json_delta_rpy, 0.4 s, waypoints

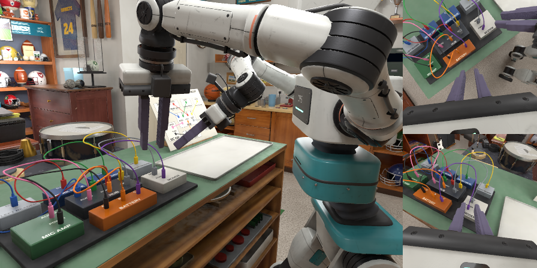R 495 75 167, 75 -12 -66, -16 -99 0, 24. L 516 286 226, 16 -25 -96, -84 -54 0, 25. Base. Camera 343 834 380, 12 -97 -23, -99 -12 1

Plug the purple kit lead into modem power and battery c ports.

{"right": {"position": {"x": -10.1, "y": 1.5, "z": 56.1}, "rotation": {"roll": 2.1, "pitch": 11.5, "yaw": 0.3}}, "left": {"position": {"x": 0.1, "y": 0.0, "z": -0.1}}}
